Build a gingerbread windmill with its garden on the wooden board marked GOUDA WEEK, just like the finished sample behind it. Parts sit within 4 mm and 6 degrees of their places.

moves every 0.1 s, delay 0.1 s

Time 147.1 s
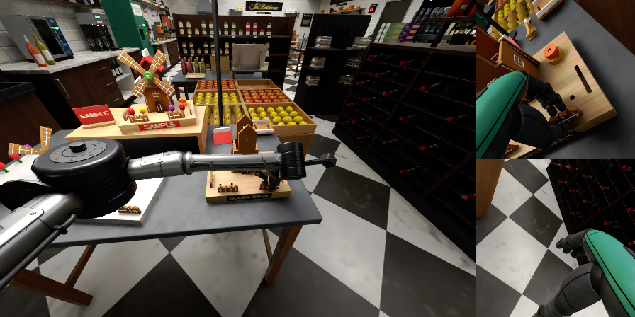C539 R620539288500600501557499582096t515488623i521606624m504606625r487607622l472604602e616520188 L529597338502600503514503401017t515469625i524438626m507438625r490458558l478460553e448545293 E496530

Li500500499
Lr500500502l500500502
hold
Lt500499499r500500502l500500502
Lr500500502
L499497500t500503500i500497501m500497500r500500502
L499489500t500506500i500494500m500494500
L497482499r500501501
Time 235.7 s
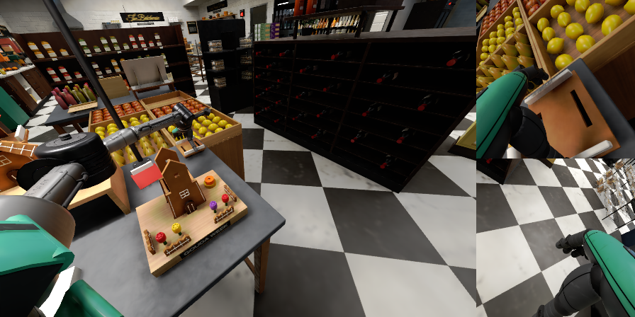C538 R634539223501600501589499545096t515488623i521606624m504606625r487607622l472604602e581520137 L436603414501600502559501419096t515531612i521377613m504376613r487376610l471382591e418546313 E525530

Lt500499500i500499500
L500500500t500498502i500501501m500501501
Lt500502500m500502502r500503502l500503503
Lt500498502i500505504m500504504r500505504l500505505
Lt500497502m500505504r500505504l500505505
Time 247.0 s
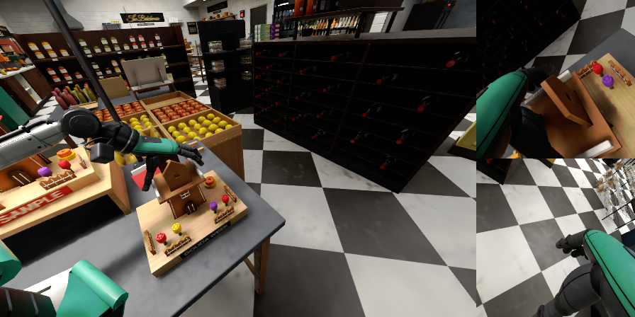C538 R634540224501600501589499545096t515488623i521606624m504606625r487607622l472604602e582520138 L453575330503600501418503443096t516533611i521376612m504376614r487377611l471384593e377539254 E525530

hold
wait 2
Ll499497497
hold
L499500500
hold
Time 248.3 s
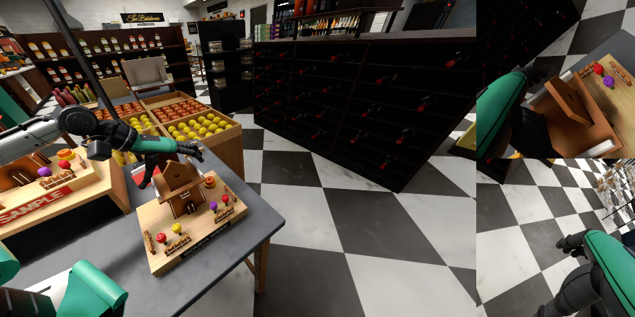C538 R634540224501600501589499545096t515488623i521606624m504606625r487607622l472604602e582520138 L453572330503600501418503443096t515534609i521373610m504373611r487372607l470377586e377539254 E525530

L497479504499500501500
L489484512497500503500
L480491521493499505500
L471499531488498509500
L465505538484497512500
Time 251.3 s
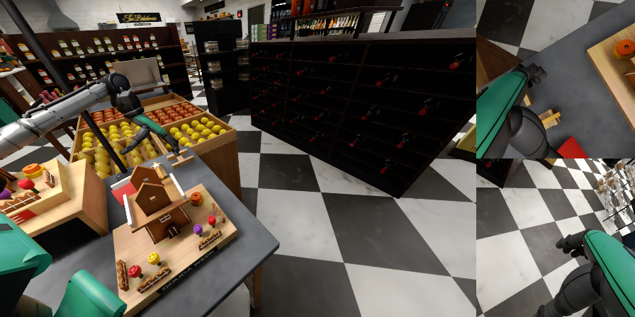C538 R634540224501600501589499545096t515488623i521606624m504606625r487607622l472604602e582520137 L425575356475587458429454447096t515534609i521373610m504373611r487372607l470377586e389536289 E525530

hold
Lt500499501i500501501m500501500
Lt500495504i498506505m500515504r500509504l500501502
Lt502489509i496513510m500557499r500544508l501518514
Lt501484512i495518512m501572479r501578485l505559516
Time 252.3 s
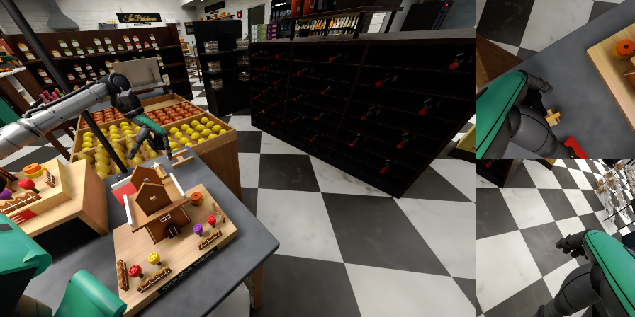C538 R634540224501600501589499545096t515488623i521606624m504606625r487607622l472604602e582520138 L425575356475587458429454447073t516513623i515395624m506456577r489460570l478461562e389536289 E525530

L499500502t499494501i500505501r501500496l501500498
L496500504t499489501i500511501
L492504509t500488501i500512501r500500499
L487512516t500487500i500508499
L482520523t500487500i500509499
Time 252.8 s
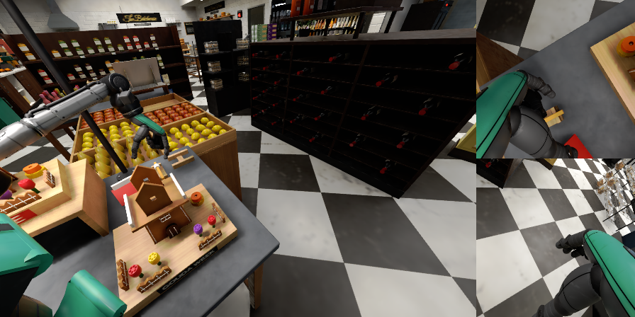C538 R634540224501600501589499545096t515488623i521606624m504606625r487607622l472604602e582520138 L422576359475587458429454447053t515500624i515409626m507457574r490460566l479461560e390537290 E525530

L477526528t500487500i500511500
L476529530t500487500i500512500
L478529529t500498500i500503500
L483526526t501494500i501506500m500500498r500499498l500500498
L487523522t500499500i500504500m500499500r500499500l500500499
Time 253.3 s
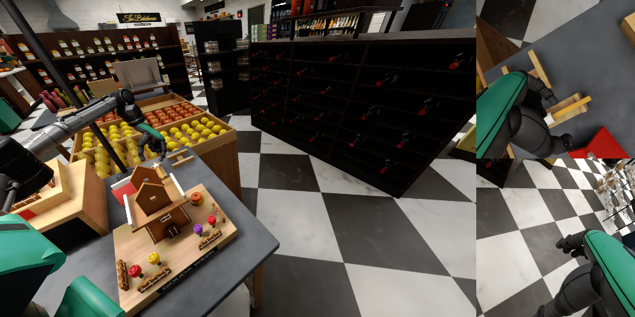C538 R634540224501600501589499545096t515488623i521606624m504606625r487607622l472604602e582520137 L412590373476587457429454447031t515485624i515421625m507457574r490460566l479461560e398539299 E525530

L490518516t500497500
L493514510501500501500i500503500r500500501
L496509506t500493499i500507499m500500499r500500499l500500499
Lt500499500i500501500m500501500r500501500l500500501
Li500498500
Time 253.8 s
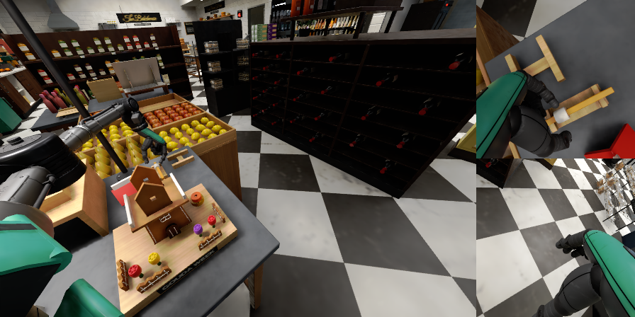C538 R634540224501600501589499545096t515488623i521606624m504606625r487607622l472604602e582520137 L408598379476587458429454447021t515479624i515430625m507456573r490459566l479461559e407542307 E525530

hold
Lt500501500i500498500
hold
hold
L500499501
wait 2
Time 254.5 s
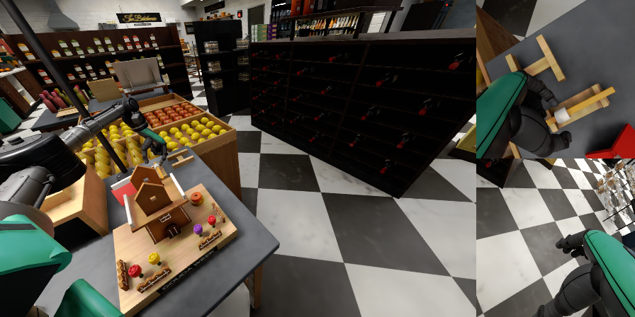C538 R634540224501600501589499545096t515488623i521606624m504606625r487607622l472604602e582520138 L408598380475587458429454447025t515481624i515426625m507457574r490460566l478461560e407542307 E525530

hold
L501508501t500495500i500505500
L501516501500501501500
L501519501t500495500
L500516500t500496500i500505500
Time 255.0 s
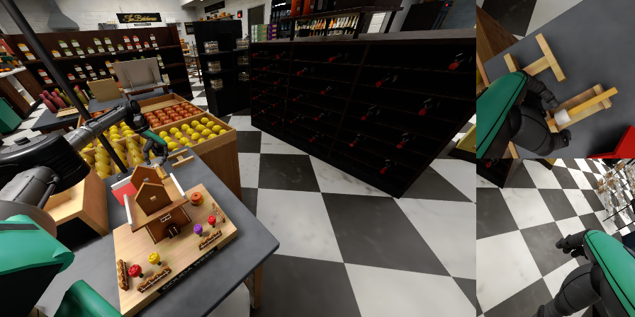C538 R634540224501600501589499545096t515488623i521606624m504606625r487607622l472604602e582520138 L408601380475587458429454447020t515478624i515429625m507457574r490460566l478461560e409544308 E525530

L500509500t500496500
Lt500496500i500505500
Lt500496500i500504500
Lt500496500i500505500
Lt500496500i500505500
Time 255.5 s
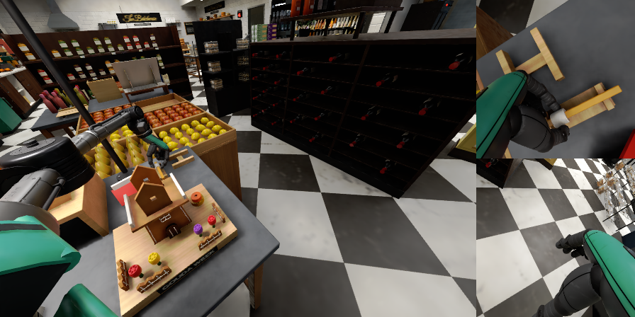C538 R634540224501600501589499545096t515488623i521606624m504606625r487607622l472604602e582520138 L408605380474587458429454447011t515472624i515436625m507457574r490460566l478461560e409545308 E525530

Lt500498499i500503499
Lt500492498i501507498m500499498r500499498l501499498
Lt501487496i502512496m500500497r500500497
L500500500t501486496i502513496m500500497r500500497l501500497
Lt501486496i502514495m500500497r500500497l501500497
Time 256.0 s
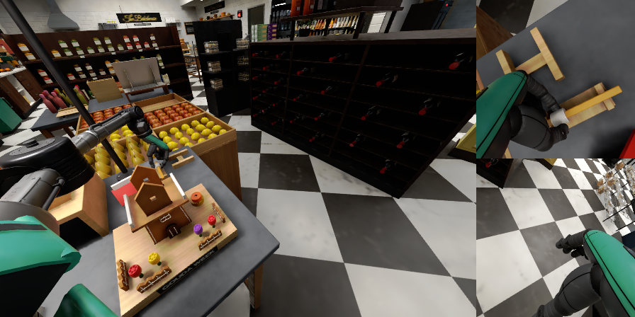C538 R634540224501600501589499545096t515488623i521606624m504606625r487607622l472604602e582520137 L408605380474587458429454447008t515470624i515438625m507457572r490460564l479460558e409545308 E525530

Lm500500497r500500497
Lm500500497r500500497l500500498
Lm500500497r500500497l500500498
hold
L500498500m500500497r500499497l500499498
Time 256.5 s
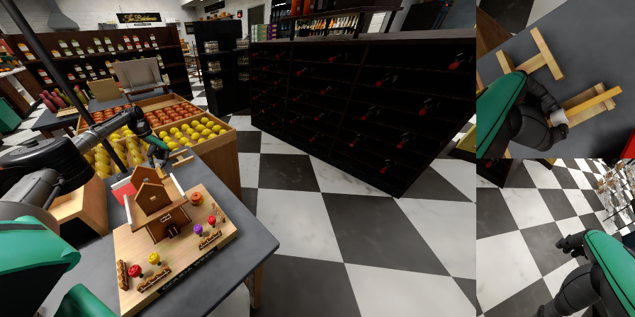C538 R634540224501600501589499545096t515488623i521606624m504606625r487607622l472604602e582520137 L408606380474587458429454447007t515470624i515439625m507456567r490460560l479460554e409545308 E525530

L500492500
L502486499500499500500m500500497l500499498
L509481494500496500500
L518479488500492500500m500499498r500499499l500499499
L529475481500488499500e472488478
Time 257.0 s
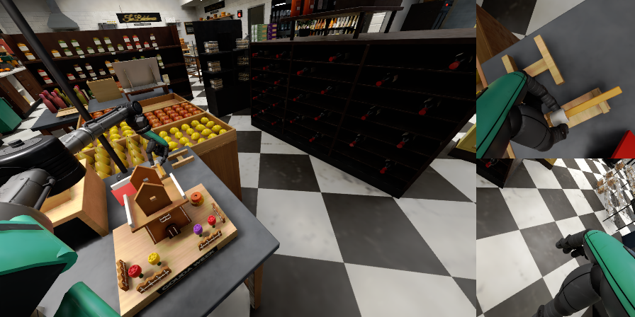C538 R634540224501600501589499545096t515488623i521606624m504606625r487607622l472604602e581520137 L411599379476587457431453445008t515470624i515439625m507456563r490459557l478459552e407543306 E525530

L538470476500484499500
L544467472499480499500r499498499
L548466471499477499500
L549466470499474500500
L549466470499472500500
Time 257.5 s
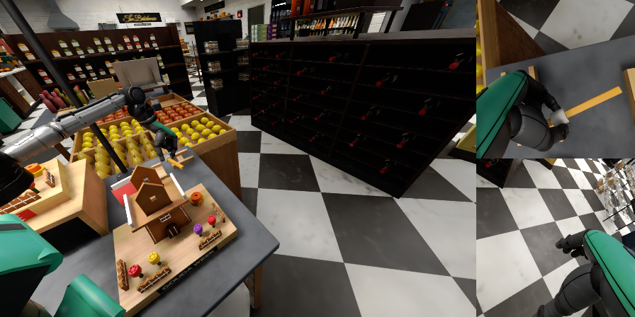C538 R634540224501600501589499545096t515488623i521606624m504606625r487607622l472604602e582520138 L432583365491587452453454425008t515470624i515439625m507455562r490457556l478458551e394538295 E525530

L548467469499470499500
L549468469500468499500
L549469468500467499500
L550470467499468499500
L551471466499471499500
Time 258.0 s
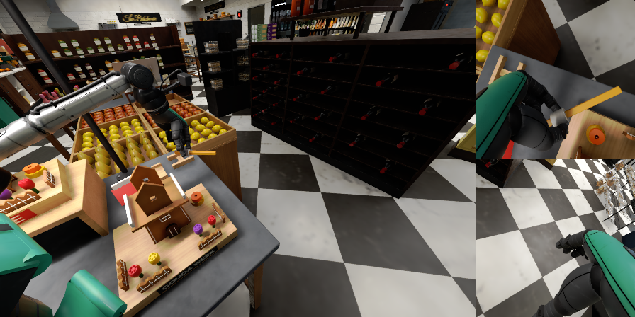C538 R634540224501600501589499545096t515488623i521606624m504606625r487607622l472604602e582520138 L459567349519587455499454411008t515470624i515439625m507455562r490457556l478458551e390536290 E525530

L551472467499473500500e517492521
L548474468499477500500e520490523
L545475470499481500500
L538479474499485500500
L532483479499489500500
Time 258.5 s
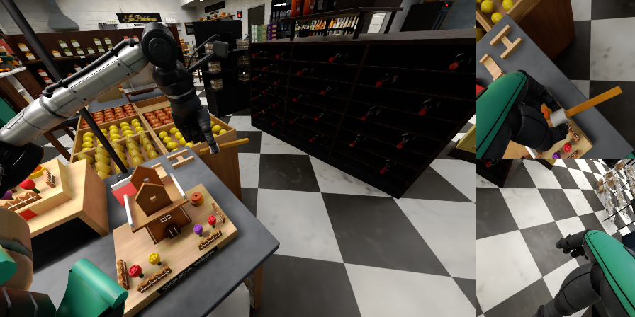C538 R634540224501600501589499545096t515488623i521606624m504606625r487607622l472604602e582520138 L484554332536587466536454419008t515470624i515439625m507455562r490457556l478458551e399532300 E525530

L523489485500492499500
L516493490500495499500
L508497494
L503499498499499500500
hold
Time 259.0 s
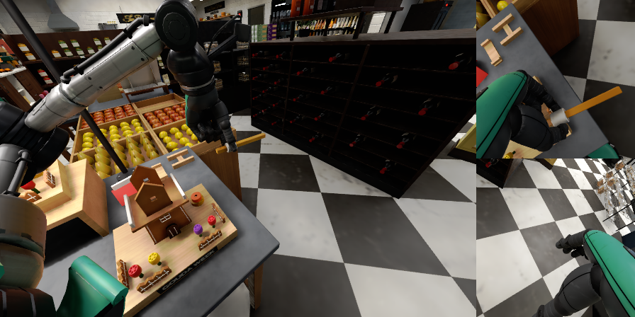C538 R634540224501600501589499545096t515488623i521606624m504606625r487607622l472604602e581520138 L493550326540587470544453423008t515470624i515439625m507455562r490457556l478458551e408529307 E525530

hold
hold
B500498505
B500493513
B499488523
B499483532
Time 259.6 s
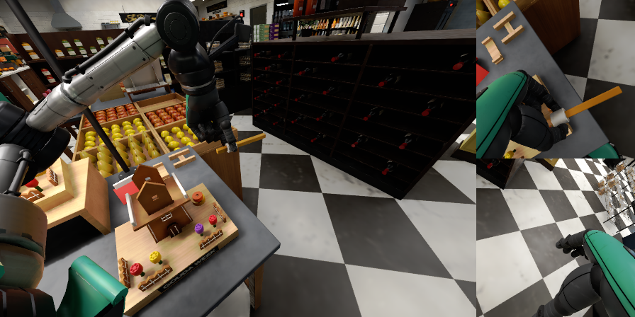C538 R634539224501600501589498545096t515488623i521606624m504606625r487607622l472604602e582520137 L493550326540586470544453424008t515470624i515439625m507455562r490457556l478458551e409529307 E525530

B498478541
B498474550
B498470558
B499466565
B499463571
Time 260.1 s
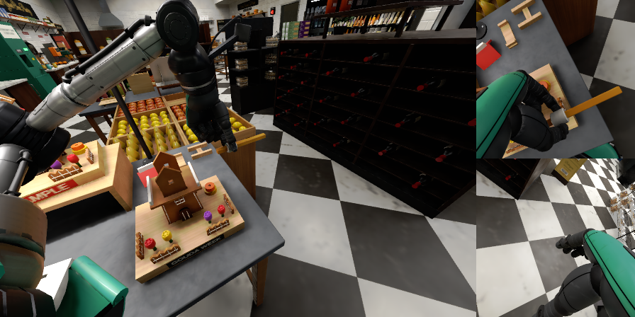C538 R634540224501600501589499545096t515488623i521606624m504606625r487607622l472604602e585520139 L493550326540586470544453424008t515470624i515439625m507455562r490457556l478458551e407529304 E525530

B499461576
B498458580
B498457582
B499456584
B499456584
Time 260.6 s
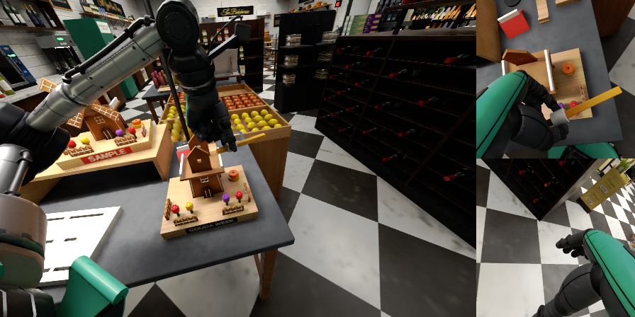C538 R634540224501600501589499545096t515488623i521606624m504606625r487607622l472604602e582520138 L493550326540586470544453424008t515470624i515439625m507455562r490457556l478458551e408529307 E525530

B499456584
B499457582
B498459579
B498462574
B498464568
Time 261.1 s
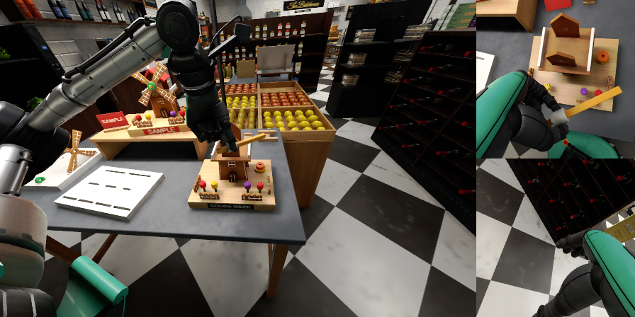C538 R634540224501600501589499545096t515488623i521606624m504606625r487607622l472604602e581520138 L493550326540586470544453424008t515470624i515439625m507455562r490457556l478458551e408529307 E525530

B499467562
B499471555
B499476547
B498480539
B498485530
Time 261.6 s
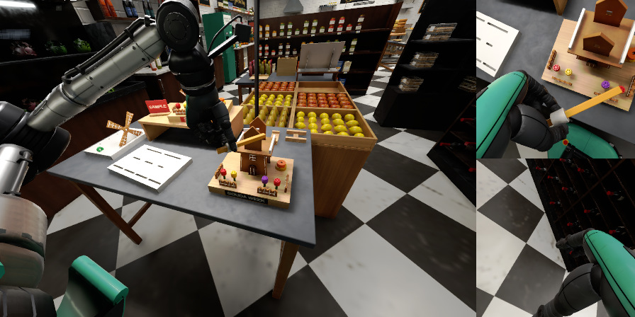C538 R634540224501600501589499545096t515488623i521606624m504606625r487607622l472604602e581520138 L493550326540587470544453424008t515470624i515439625m507455562r490457556l478458551e407529307 E525530

B499490520
B500495509
hold
L499500501
hold
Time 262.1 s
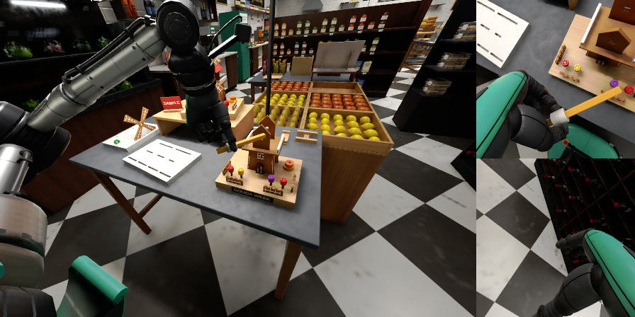C538 R634540224501600501589499545096t515488623i521606624m504606625r487607622l472604602e581520138 L493550326540587470544453424008t515470624i515439625m507455562r490457556l478458551e408529307 E525530

hold
hold
hold
hold
hold
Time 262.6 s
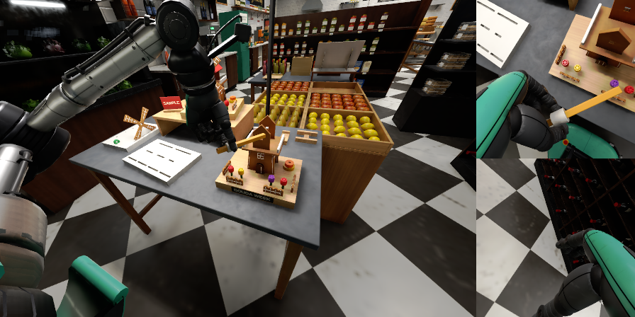C538 R634540224501600501589499545096t515488623i521606624m504606625r487607622l472604602e581520138 L493550326540586470544453424008t515470624i515439625m507455562r490457556l478458551e408529307 E525530

L501499501500496500500
L503500503500490500500
L508509506500483500500
L513519509500477500500t502486496i502513496
L515526511500474500500
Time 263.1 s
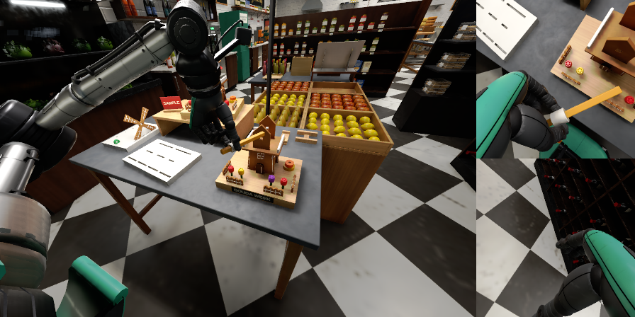C538 R634540224501600501589499545096t515488623i521606624m504606625r487607622l472604602e582520138 L495551328544586475554453430008t515470624i515439625m507455562r490457556l478458551e410529309 E525530

L515527512500474500500
L513524511500477500500
L511520510500481500500
L509514510501487500500
L507509509501492500500
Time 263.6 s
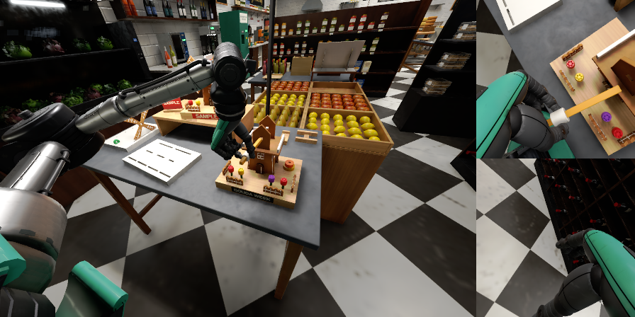C538 R634540224501600501589499545096t515488623i521606624m504606625r487607622l472604602e581520138 L503564335550586496579452461008t515469624i515438625m507455562r490457556l478458551e418533314 E525530

L504504506500496500500
hold
hold
hold
L500499500
hold
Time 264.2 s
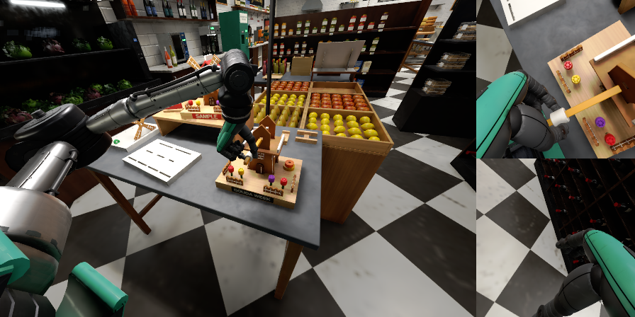C538 R634540224501600501589499545096t515488623i521606624m504606625r487607622l472604602e582520138 L504566337551586499581452465008t515469624i515438625m507455562r490457556l478458551e421533315 E525530

L500499500
L500499499
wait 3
L501500501501499498500
L502501502502498497500
hold
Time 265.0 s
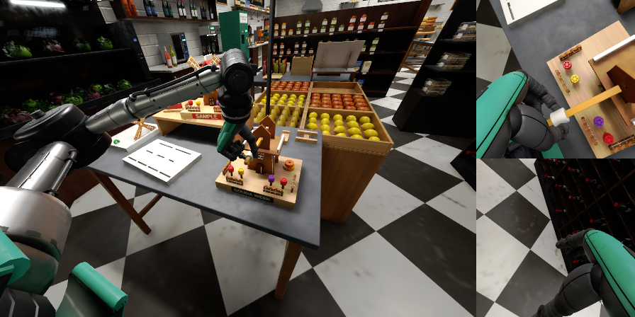C538 R634540224501600501589499545096t515488623i521606624m504606625r487607622l472604602e581520138 L505566338552585500580451466008t515469624i515438625m507455562r490457556l478458551e421533315 E525530

hold
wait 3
L500501499
hold
hold
hold
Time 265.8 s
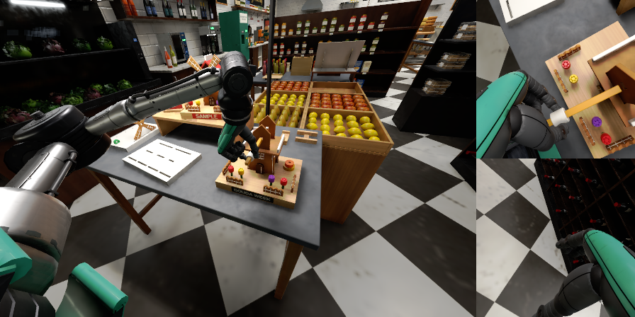C538 R634540224501600501589499545096t515488623i521606624m504606625r487607622l472604602e582520138 L505567338553585501580451466008t515469624i515438625m507455562r490457556l478458551e420534315 E525530

hold
L500500500500499499500e498497499
L500500502
L501499504
L502500505
L502500505
L502500505
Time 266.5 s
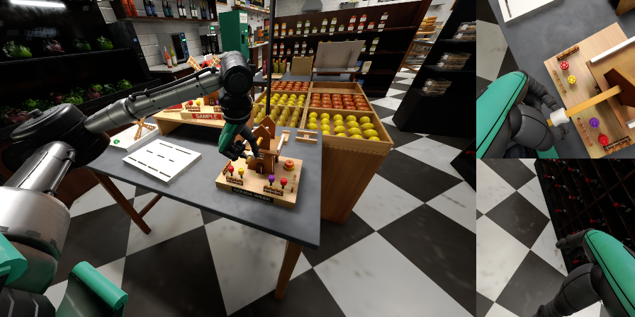C538 R634540224501600501589499545096t515488623i521606624m504606625r487607622l472604602e582520138 L506567339553584502580450466008t515469624i515438625m507455562r490457556l478458551e420533315 E525530

L502499505
L502499505
L502499505
L502500505
L502500505
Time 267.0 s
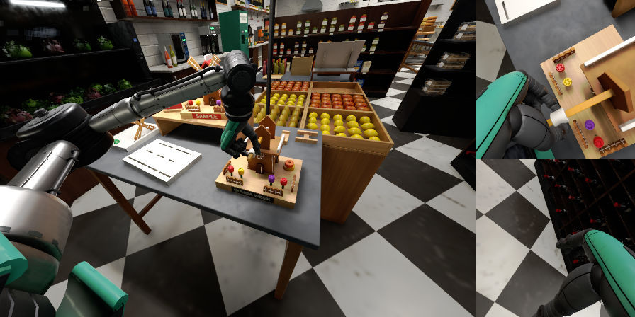C538 R634540224501600501589499545096t515488623i521606624m504606625r487607622l472604602e582520138 L507566341553585502580450467008t515469624i515438625m507455562r490457556l478458551e422533315 E525530

L502500505
L502499506
L502499506
L502499505
L502500505
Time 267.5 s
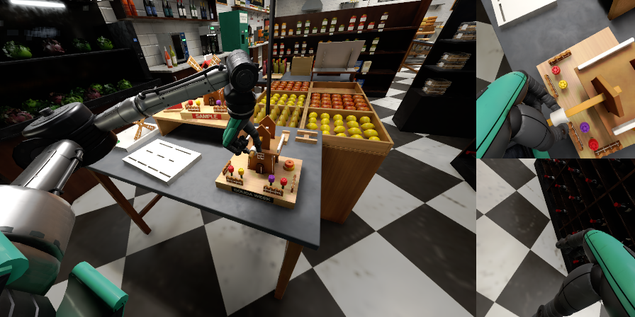C538 R634540224501600501589499545096t515488623i521606624m504606625r487607622l472604602e581520138 L508566345553585502580450467008t515469624i515438625m507455562r490457556l478458551e424533316 E525530

L502500505
L503500505
L503499505
L502499505
L502499505
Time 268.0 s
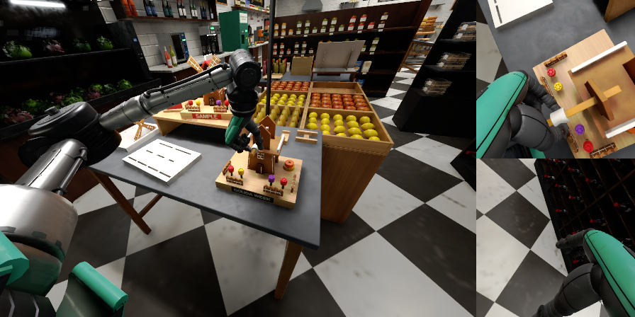C538 R634540224501600501589499545096t515488623i521606624m504606625r487607622l472604602e582520138 L509567347553585502580450467008t515469624i515438625m507455562r490457556l478458551e425533317 E525530

L502499505
L502500505
L502500505
L502500505t500486496i502514495
L502499506
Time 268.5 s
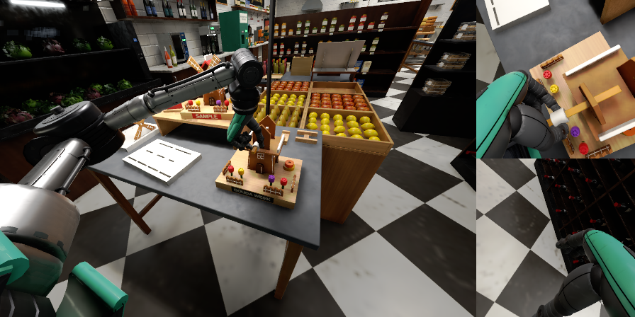C538 R634540224501600501589499545096t515488623i521606624m504606625r487607622l472604602e582520138 L510566350553584502580450467008t515469624i515438625m507455562r490457556l478458551e427533317 E525530

L502499506
L502499505
L502499505
L502499505
L502499505
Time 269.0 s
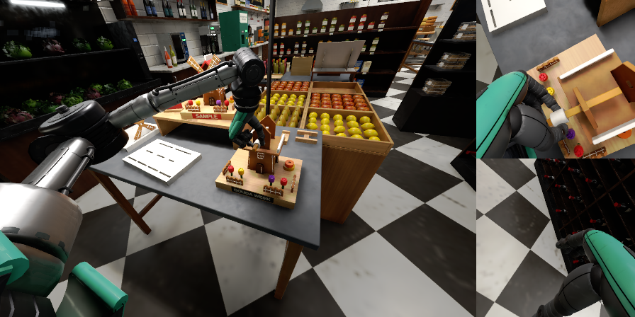C538 R634540224501600501589499545096t515488623i521606624m504606625r487607622l472604602e582520138 L511566353554584502580450467008t515470624i515438625m507455562r490457556l478458551e429533318 E525530

L502500504
hold
hold
hold
hold
L500499500500499500500
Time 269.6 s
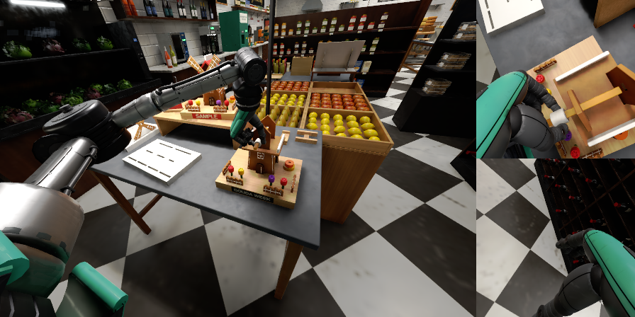C538 R634540224501600501589499545096t515488623i521606624m504606625r487607622l472604602e582520138 L512566354554584502580450467008t515469624i515438625m507455562r490457556l478458551e430533318 E525530

L501499501
L502499502500499500500
L502500504
L502500504
L502499504
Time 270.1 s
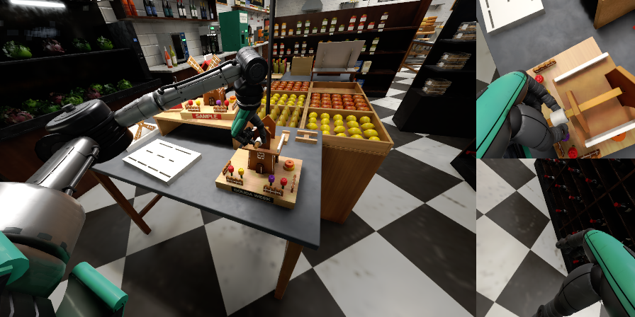C538 R634540224501600501589499545096t515488623i521606624m504606625r487607622l472604602e582520138 L513566356553584502580450468008t515469624i515438625m507455562r490457556l478458551e431533318 E525530

L502499504
L502499505
L502500505
L501499505
L501499504e501497500
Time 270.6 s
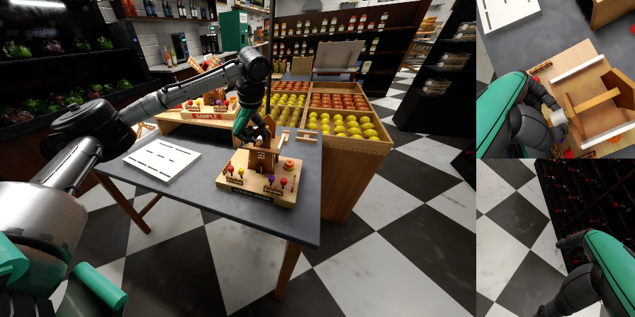C538 R634540224501600501589499545096t515488623i521606624m504606625r487607622l472604602e582520137 L514566358553584502580450468008t515469624i515438625m507455562r490457556l478458551e432533319 E525530

L501499503e501496500
hold
hold
L500499498t502486496
L499499497
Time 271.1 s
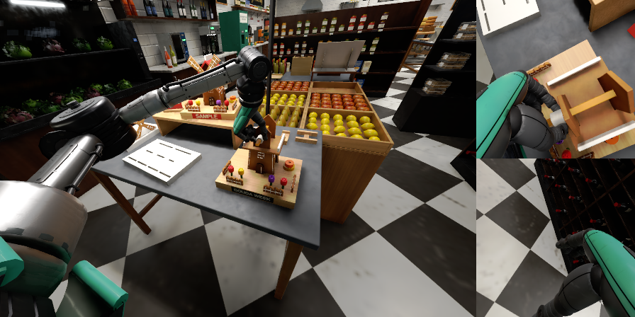C538 R634540224501600501589499545096t515488623i521606624m504606625r487607622l472604602e581520138 L514566359553584502580450468008t515469624i515438625m507455562r490457556l478458551e433532319 E525530

L499500497
L499500497
hold
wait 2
Lt501493498i501507498
Lt500499500i500500501
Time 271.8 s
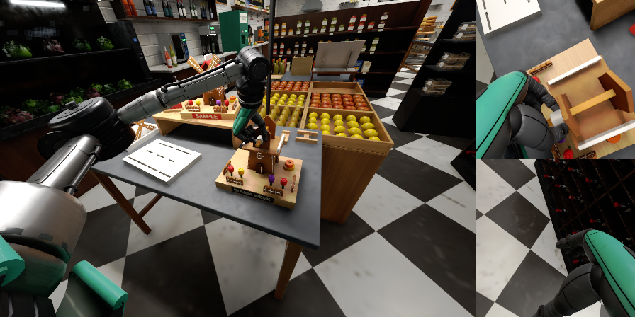C538 R634540224501600501589499545096t515488623i521606624m504606625r487607622l472604602e582520137 L514566358554584502580450468008t515470624i515438625m507455562r490457556l478458551e432532318 E525530

Lt500501500i500499500
Lt500502500i500499499
Lt500502500i500499499
Lt500503500i500498500
Lt500503500i500497500
